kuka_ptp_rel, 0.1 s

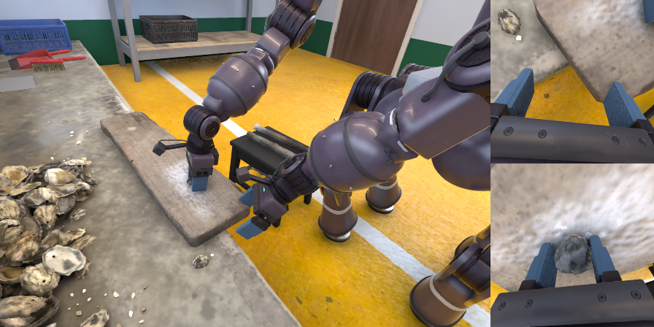R joints 42 30 -10 67 24 -54 27, 570 -363 50, 10 -3 -99, -26 -97 1, 45. L joints 78 -7 -101 27 -21 -30 104, 526 -188 47, 52 -38 -77, -59 -81 0, 94. Torso joints 24. Camera 814 186 517, -49 -67 -56, -83 56 6

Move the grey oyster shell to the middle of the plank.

R: PTP_REL {A1 -0.76, A2 0.78, A3 0.47, A4 2.21, A5 0.44, A6 -1.43, A7 0.13}
R: GRIP(42.6)
L: PTP_REL {A1 0.01, A2 0.04, A3 0.01, A4 0.08, A5 0.02, A6 -0.03, A7 -0.02}
L: GRIP(94.0)
